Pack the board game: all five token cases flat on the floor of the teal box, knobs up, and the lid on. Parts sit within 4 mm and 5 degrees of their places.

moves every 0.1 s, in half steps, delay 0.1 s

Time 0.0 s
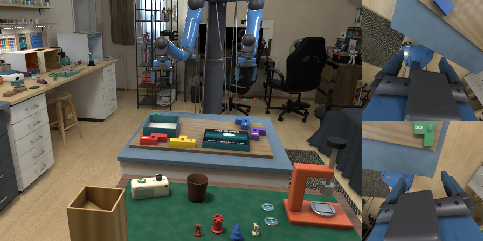C519 R474593691500600500402500478094e508559760 L598586694500600500402500478094e617551768

hold
B502499505
B506495516
B512491532
B517487546
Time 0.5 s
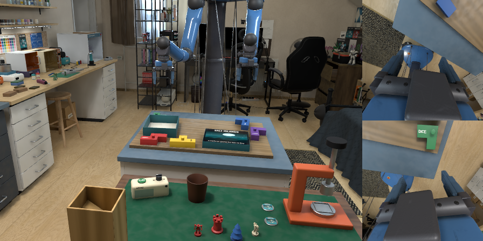C519 R479593684500600500404500473094e510559754 L603586693500600500404500473094e618551767

B522485557
B525483565
B527482569
L503500501 B526482568
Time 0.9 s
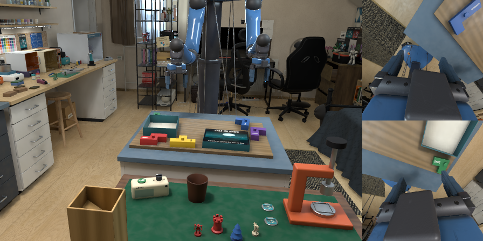C519 R503593656500600500410500456094e520559731 L623586688500600500411500455094e624551765

B524483564
B520486555
B516489543
B511492529
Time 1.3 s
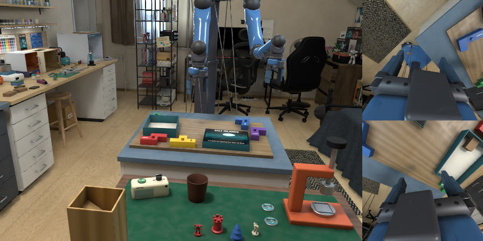C519 R527594638500600500418500442094e530559716 L640586688500600500419500442094e629551764

B505496513
hold
hold
hold
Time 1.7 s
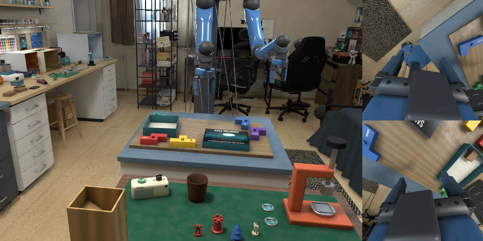C519 R533593634500600500421500439094e535559710 L644586689500600500421500439094e630551764

hold
hold
hold
hold
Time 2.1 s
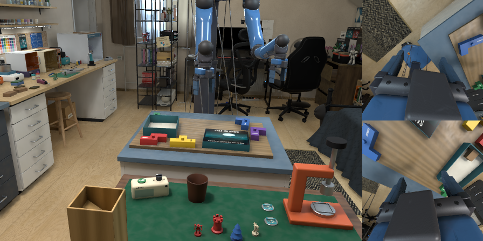C519 R533593634500600500421500439094e535559711 L644586689500600500421500439094e630551764

hold
hold
R512506504500496500460 L511496509497500499500
R531514506500490500460 L530494519495498496500
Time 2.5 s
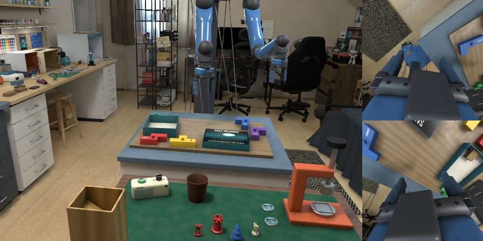C519 R533593634500600500421500439094e535559710 L644586689500600500421500439094e630551764

R552526508500484500460 L552490530493496493500
R571536512500478500500 L569486540489494491500
R588542515500474500460 L583482550485494488500
R596546517500472500460 L591480556484494487500
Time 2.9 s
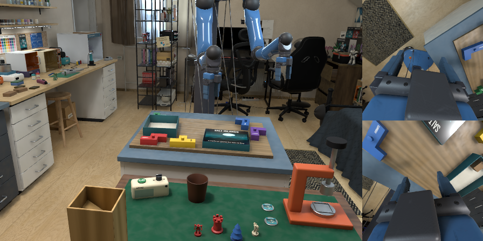C519 R548601637500600500432500427059e540560714 L659583698507599491423500436094e633556773

R597550519499470498473 L595480558485492486500
R599550517499468498500 L596480556485492486500
R598548516499468498500 L596478556485492486500
R597548514499470498500 L596478556485492486500
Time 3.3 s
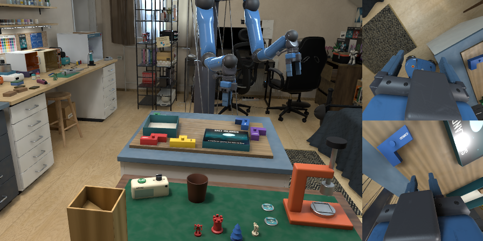C519 R567611640500600500448500414032e544561716 L677579709516597481426499433094e636560782

R592544515500472500500 L594480557487492485500
R585540515500474500500 L594480557487494485500
R569532513499478498500 L589482553487494485500
R553524510499484498500 L581482549487494485500
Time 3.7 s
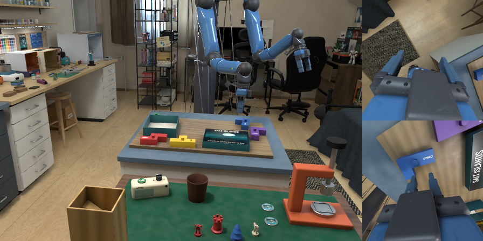C519 R588622644499600500469500405032e552559715 L701574723529591471430500428094e640562792

R532514505499490498500 L564484541489494488500
R517506500499494498500 L547486531492494491500
R507504500 L532492519
R502504499 L517496510498498497500
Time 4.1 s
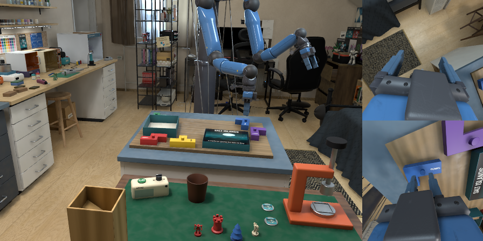C519 R594624644500600499474499403032e555558714 L712571730536587467433499426094e641563795

R500504500 L507498503
hold
R498500501
hold
hold
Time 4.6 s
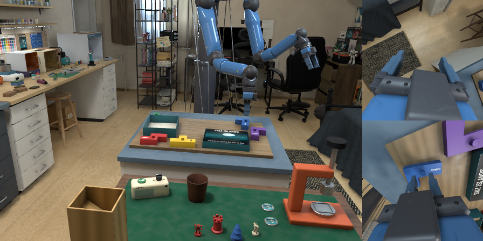C519 R593624644500600500474500403032e555558714 L713571730537587466433500426094e641563796

hold
R500506500
R500516500
R500524500
R499526498
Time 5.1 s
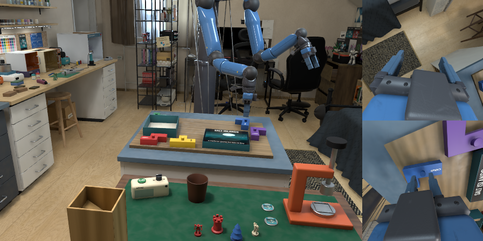C519 R593627644500600500474500403032e555558714 L713571730537587466433500426094e641563796

R499526498
R500524500
R500516500500498500500
R500508500
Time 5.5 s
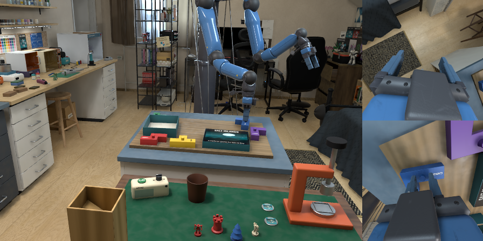C519 R593633644500600500474500403032e555557713 L713571730537587466433500426094e641563796

R500504500500500500500
hold
hold
R500498500500500500468
hold
